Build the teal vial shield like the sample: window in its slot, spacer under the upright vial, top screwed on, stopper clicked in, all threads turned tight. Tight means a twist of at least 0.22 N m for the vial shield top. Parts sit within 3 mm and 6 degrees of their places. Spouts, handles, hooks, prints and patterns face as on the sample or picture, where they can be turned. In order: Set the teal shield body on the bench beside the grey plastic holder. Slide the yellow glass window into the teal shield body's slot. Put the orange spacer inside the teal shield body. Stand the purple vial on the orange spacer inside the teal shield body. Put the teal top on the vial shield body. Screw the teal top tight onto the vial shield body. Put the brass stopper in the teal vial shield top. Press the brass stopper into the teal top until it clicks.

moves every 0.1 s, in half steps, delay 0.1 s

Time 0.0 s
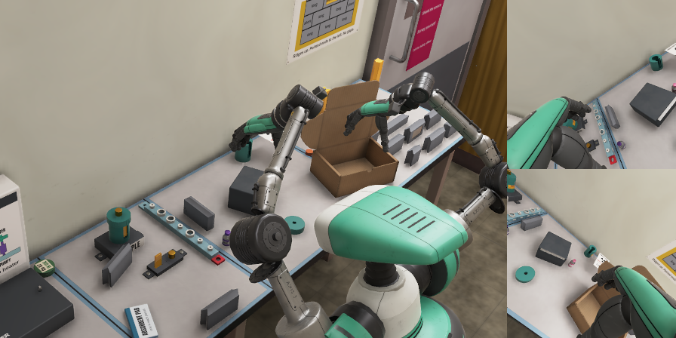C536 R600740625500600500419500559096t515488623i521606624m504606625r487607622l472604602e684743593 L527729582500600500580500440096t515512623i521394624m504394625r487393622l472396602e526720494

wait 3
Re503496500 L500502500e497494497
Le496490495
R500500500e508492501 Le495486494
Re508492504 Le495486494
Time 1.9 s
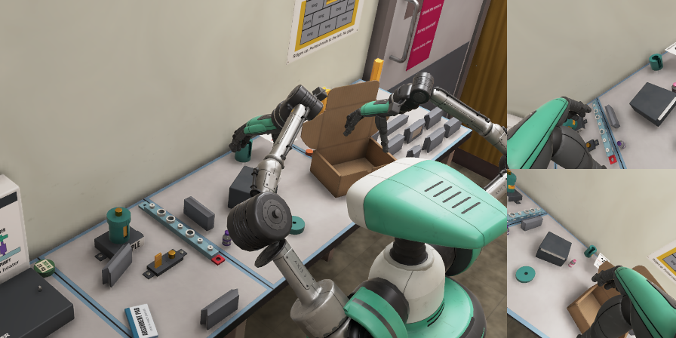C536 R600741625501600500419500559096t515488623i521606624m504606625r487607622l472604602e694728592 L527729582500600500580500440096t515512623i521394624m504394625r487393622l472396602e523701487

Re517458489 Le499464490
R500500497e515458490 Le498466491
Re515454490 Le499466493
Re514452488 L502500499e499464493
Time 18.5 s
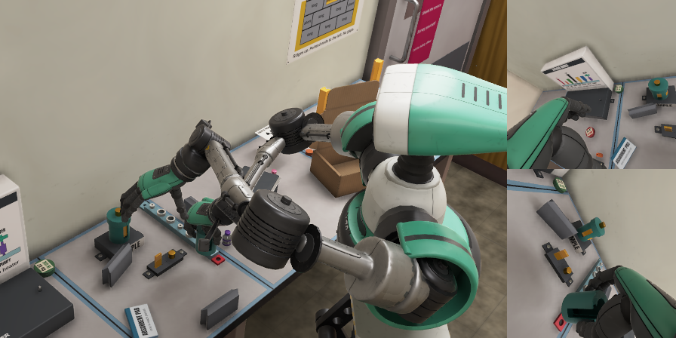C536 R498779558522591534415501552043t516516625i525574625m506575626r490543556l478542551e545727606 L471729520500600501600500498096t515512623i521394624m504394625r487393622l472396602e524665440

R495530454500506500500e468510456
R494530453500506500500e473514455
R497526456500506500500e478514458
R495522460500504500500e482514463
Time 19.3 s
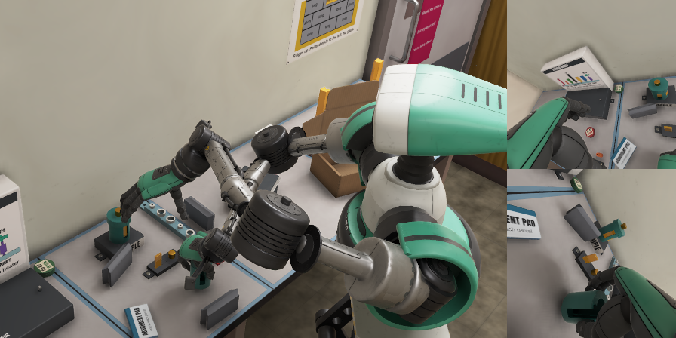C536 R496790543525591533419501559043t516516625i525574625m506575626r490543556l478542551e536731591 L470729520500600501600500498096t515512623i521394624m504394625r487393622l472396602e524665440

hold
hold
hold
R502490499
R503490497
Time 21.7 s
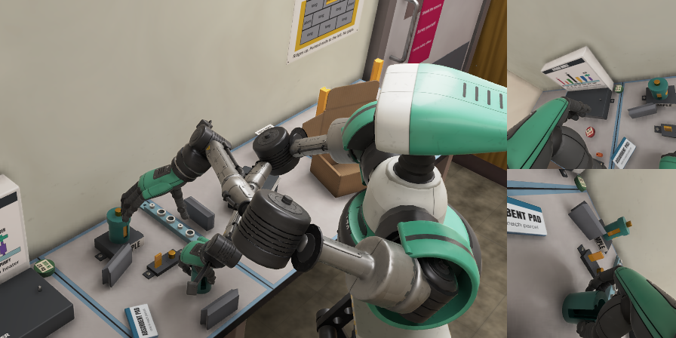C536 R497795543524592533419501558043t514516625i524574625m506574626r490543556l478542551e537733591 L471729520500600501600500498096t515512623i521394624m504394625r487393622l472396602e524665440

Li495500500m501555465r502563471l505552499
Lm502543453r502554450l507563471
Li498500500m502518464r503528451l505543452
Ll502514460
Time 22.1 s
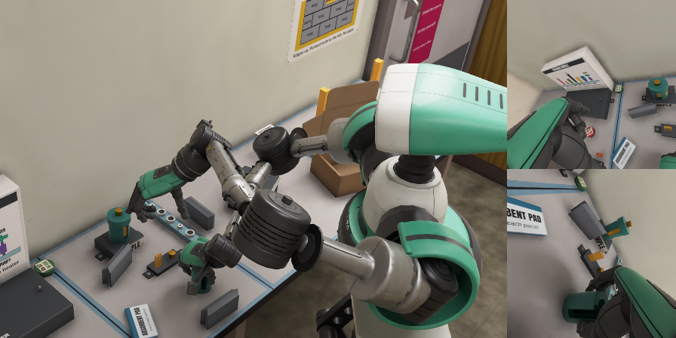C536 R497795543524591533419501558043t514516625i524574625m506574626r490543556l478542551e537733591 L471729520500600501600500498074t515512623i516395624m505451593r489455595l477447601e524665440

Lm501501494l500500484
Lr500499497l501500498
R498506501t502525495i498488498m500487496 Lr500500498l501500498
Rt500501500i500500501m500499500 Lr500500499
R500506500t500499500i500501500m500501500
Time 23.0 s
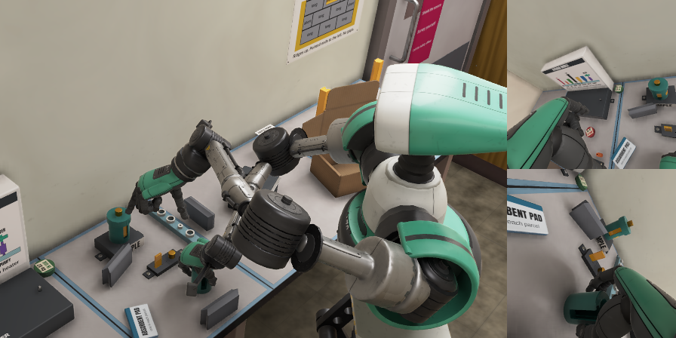C536 R497796544524591533419501558050t514512625i524577626m505577626r490543556l478542551e537733590 L471729520500600501600500498072t515512623i516395624m507456575r490460566l479461560e524665440

Rt501490499i500513499m501512499r500499503l500499503
Ri500511500m501511500r500498507l500499503
Rt500496500i500506500m501506500r500499504l501498506
Ri500501500
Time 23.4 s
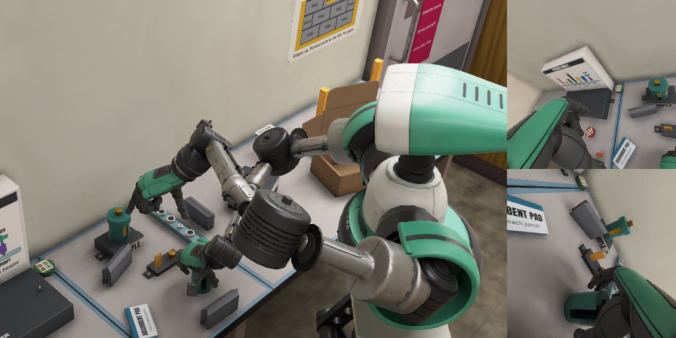C536 R497796544524591533419501558069t515504624i524588625m506588625r490541559l478541553e537733590 L471729520500600501600500498072t515512623i516395624m507456575r490460566l479461560e524665440

Rr500500502l501499504
Rt500501500r500500502
Rl500500501
Rr500500502
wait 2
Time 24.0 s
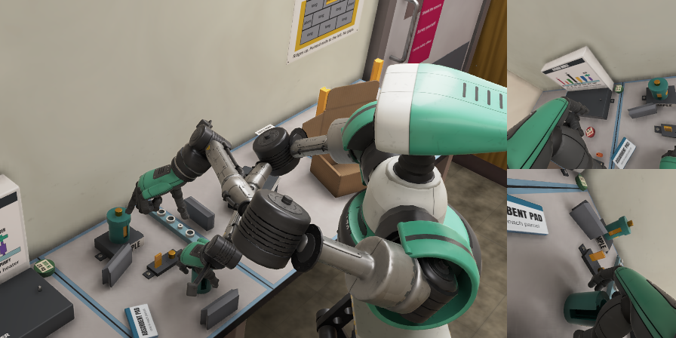C536 R497796544524591533419501558070t515504624i524589625m506590626r490541565l478539559e537733590 L471729520500600501600500498072t515512623i516395624m507456575r490460566l479461560e524665440

Rr500499501
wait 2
R500492500
R500478500
R500464500
R501460502e491478508
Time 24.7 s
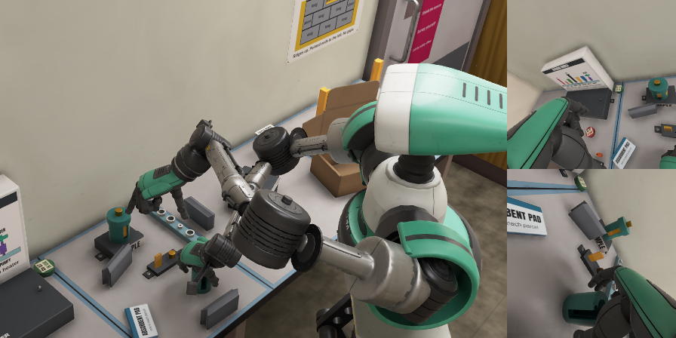C536 R497794543524592532419501558070t515504624i524589625m506590626r490540566l478539559e537732591 L471729520500600501600500498072t515512623i516395624m507456575r490460566l479461560e524665440

R501456504e486468512 L501506504500502500500t500495501i500505501
R501452507498498501500e487460516 L500520513500508500500t500489501i500511501
R500458516496490501500e500460531 L499540524500514500500t500489501i500511501
R500470531493480504500 L498556535500520500500t500487500i500512500
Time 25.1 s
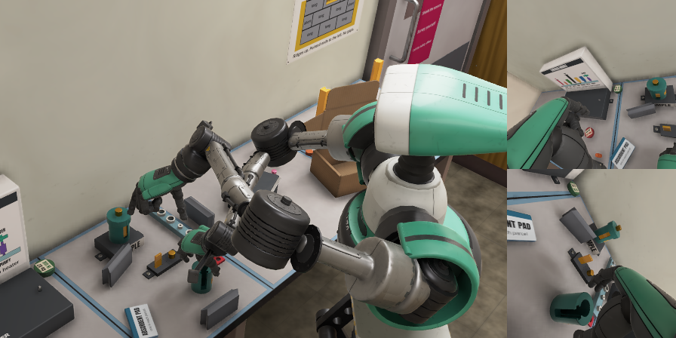C536 R497785544523592532418501558070t515504624i524589625m506590626r490540566l478539559e535727593 L471730521500600501600500496064t515507624i516400625m507456575r490460566l479461560e523666440

R502482546491474505500 L500572544500526500500t500488500i500513500
R502488556490470506500 L501582551500530500500t500487500i500513500
R502488558487466506500 L501584554501532502500t500487500i500513500e484548534
R503490560487464506500 L499586555503532500500t500488500i500512500e487550540
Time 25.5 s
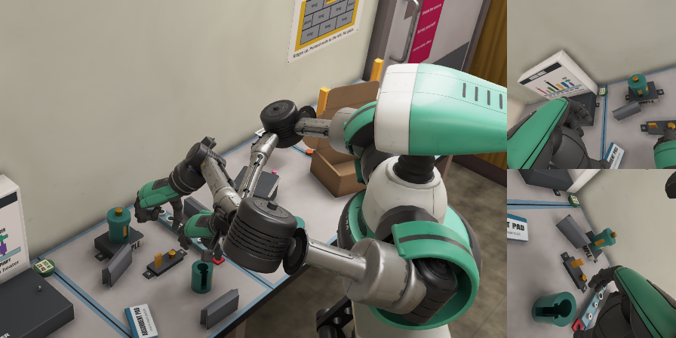C536 R496781552515594530410501543070t515504624i524589625m506590626r490540566l478539559e541720606 L470744530501600500598499479040t515492624i516417625m507456575r490460566l479461560e520674445

R503490560485464504500 L499586555503532500500t500490500i500511500
R502490561487464503500 L499588555500532500500t500492500i500504500
R500488562486464502500 L498586554501532502500t500498500i500503500
R500488562486464502500 L498582554501532502500t500498500i499501500e499580533
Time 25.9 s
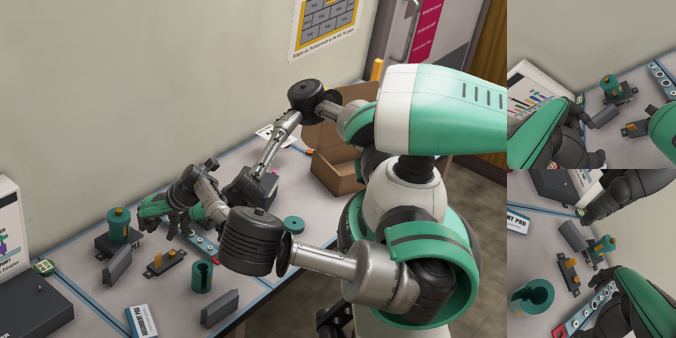C536 R496779564506597523402501519070t515504624i524589625m507590626r490540566l478539559e559712621 L470762541501600500591499458021t515479624i516429625m507456575r490460566l479461560e517685454

R500490562483464501500 L498576551503530500500t500498499i500504499e502594527
R500490560484464500500 L499568545503526500500t501487497i501513497m500500497r500499498l500499498e508598525
R500490560484466500500 L498558535501520502500t500498500i500502500m499500500r500499500l500499500e512584524
R498488557486468499500 L498542528503516503500t501491498i501508498m500500498r500500498l500499499e512564521
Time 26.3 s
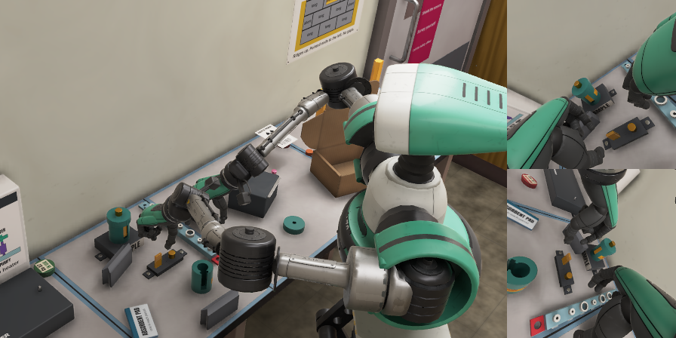C536 R496777577501599514400502493070t515504624i524589625m507590626r490540566l478539559e578703630 L469778551501600500580499440014t515474623i516434624m507456574r490460566l479461559e518703460

R498492551487470497500 L499526517501510502500t499505502i499493502m500500502r500500501l500500501e510542512
R497492547489472499500 L499510508m500500501
R499494540492478499500
R500496531493482498500 L499500498
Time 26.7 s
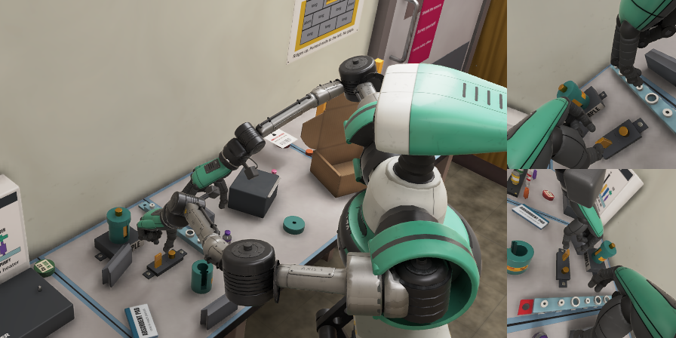C536 R496775587500600505404502472070t515504624i524589625m507590626r490540566l478539559e588699631 L469784555501600500575499434013t515473624i515433625m506456574r490460566l479461559e520712464

R500496518496488498500 Lt500501500
hold
hold
hold
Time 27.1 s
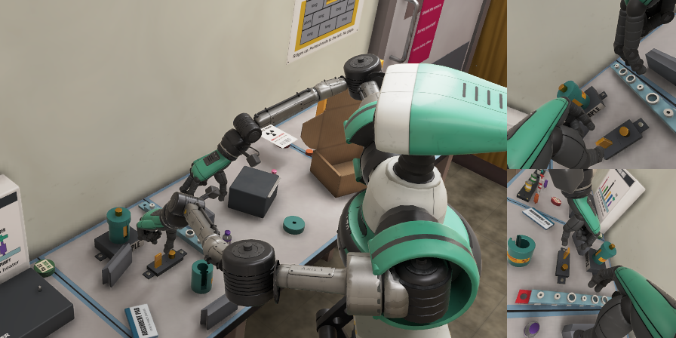C536 R496774591501600501407501464070t515504624i524589625m507590626r490540566l478539559e591698631 L469784555501600500575500434016t515475625i515431626m506456574r490460566l479461560e520712463

hold
hold
R500502500
hold
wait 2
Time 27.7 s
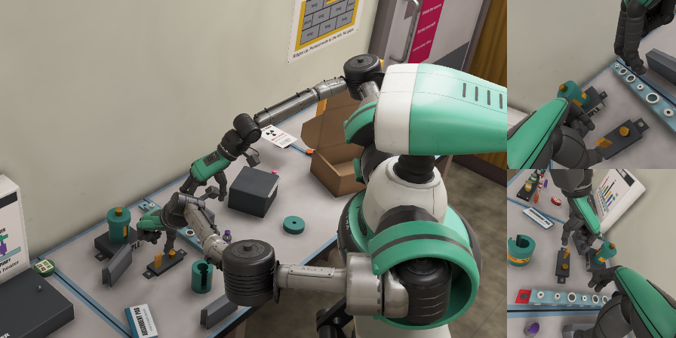C536 R496775591501600502407501464070t515504624i524589625m507590626r490540566l478539559e590698631 L469784555501600500575500434016t515475625i515431626m506456574r490460566l479461560e520712463

L497510497
L495520497500498503500e506520500
L495530497e510534502
L494532500t500496500i500503500e512538505
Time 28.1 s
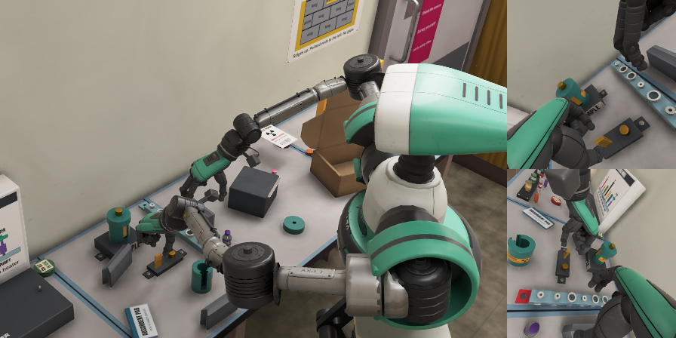C536 R496775591501600502407501464070t515504624i524589625m507590626r490540566l478539559e590698631 L468788554500600500575500434016t515475625i515431626m506456574r490460566l479461560e521716464

L496530498t500494500i500506500e512534505
L499524498t500494500e508526504
L500512500t500495500i500506500
Lt500495500i500506500
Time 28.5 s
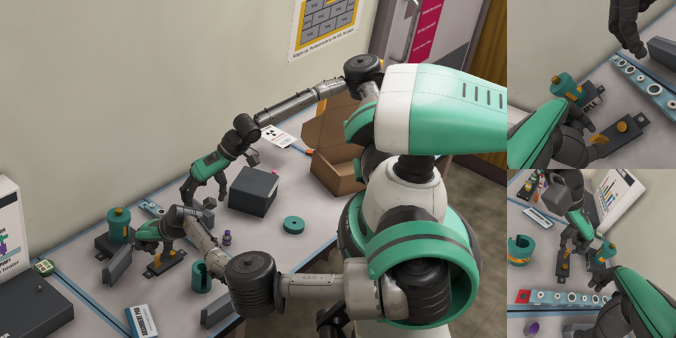C536 R496775591501600502407501464070t515504624i524589625m507590626r490540566l478539559e590698631 L467793554500600500575500434008t515470625i515436626m506456574r490460566l479461560e522720465

Lt500495500i501506500
Lt500495500i501506500
L500500500500498500500t500495500i501506500
Lt500495500i501506500
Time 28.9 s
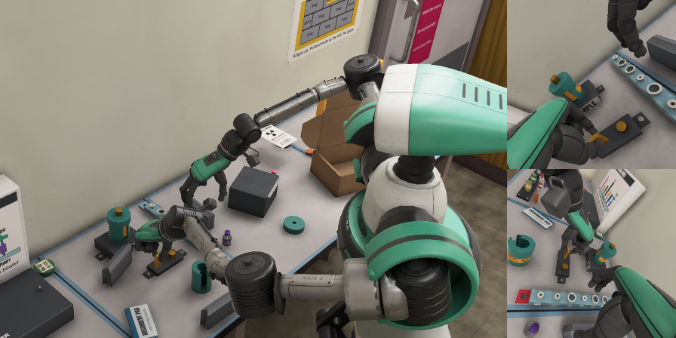C536 R496775591501600502407501464070t515504624i524589625m507590626r490540566l478539559e590698631 L467793554500600500576500434000t515464625i516443626m506456574r490460566l479461560e523721465

Lt500498499
Lt500492497i501509496m500500499r500500499l500500499
Lt501485494i502516493m500500497r500500497l500500497
Lt502478491i503520490l501500497
